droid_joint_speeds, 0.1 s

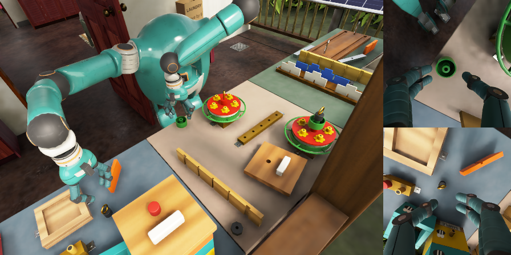R joints 112 85 -73 66 100 -98 -119, 574 -474 127, 3 2 -100, -61 79 0, 34, tips 0 -26 145, 12 24 146, -12 25 146. L joints 148 23 -98 102 -62 66 144, 338 -123 57, 0 0 -100, 71 70 0, 57, tips 0 38 146, 12 -36 146, -12 -37 147. Torso joints 377. Base. Camera 996 -331 654, -67 25 -70, 44 89 -10

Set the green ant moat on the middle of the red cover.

[-0.25, -0.13, -0.02, -0.18, -0.09, 0.20, -0.73, 0.73, 0.000, 0.000, 0.000, 0.000, 0.000, 0.000, 0.000, 0.000, 0.000, 0.00, 0.00, 0.00, 0.00, 0.00, 0.00, 0.00, 0.54, 0.000, 0.000, 0.000, 0.000, 0.000, 0.000, 0.000, 0.000, 0.000, 0.000, 0.000, 0.000, 0.00]
